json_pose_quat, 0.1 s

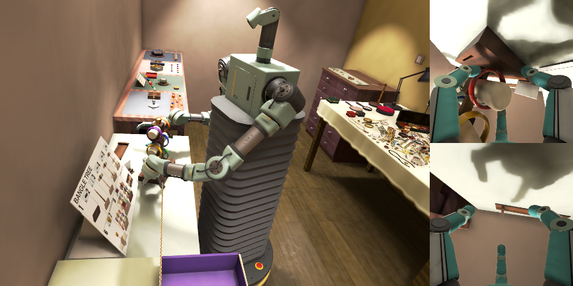R 394 -471 87, 62 -45 -64, 71 67 21, 104, tips 0 -60 147, 52 30 147, -52 30 147. L 456 -149 65, -16 -73 -67, 65 43 -62, 81, tips 0 47 147, 42 -24 147, -43 -24 147. Base. Camera 768 931 890, -45 -74 -49, -88 46 11
{"right": {"position": [0.394, -0.471, 0.087], "rotation": [0.416, 0.397, 0.815, -0.072], "gripper": 0.104, "thumb": [0.000, -0.060, 0.147], "index": [0.052, 0.030, 0.147], "middle": [-0.052, 0.030, 0.147]}, "left": {"position": [0.456, -0.149, 0.065], "rotation": [0.074, 0.353, 0.842, -0.401], "gripper": 0.081, "thumb": [0.000, 0.047, 0.147], "index": [0.042, -0.024, 0.147], "middle": [-0.043, -0.024, 0.147]}, "base": [0.000, 0.000, 0.000]}

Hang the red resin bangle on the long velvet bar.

{"right": {"rotation": [0.417, 0.397, 0.815, -0.073]}, "left": {"position": [0.456, -0.150, 0.060], "gripper": 0.068, "thumb": [0.000, 0.051, 0.147], "index": [0.025, -0.024, 0.145], "middle": [-0.025, -0.024, 0.145]}}
